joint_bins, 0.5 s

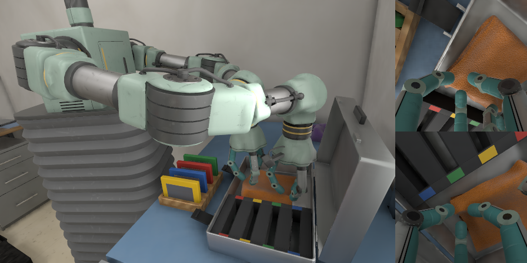R joints 77 29 -87 74 -130 102 92, 573 -194 847, -6 1 -100, -18 98 2, 22, tips 0 -19 146, 17 10 146, -17 9 147. L joints 77 -9 -91 69 -136 103 90, 482 -140 857, 3 0 -100, 73 69 2, 23, tips 0 19 147, 17 -10 147, -17 -10 147. Torso joints 377. Base. Camera 444 -681 1204, -16 92 -35, 99 12 -11

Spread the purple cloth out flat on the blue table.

147 138 127 152 133 147 129 41 128 128 128 128 128 128 128 128 128 147 141 133 149 138 142 119 40 128 128 128 127 128 128 128 128 128 128 128 128 128
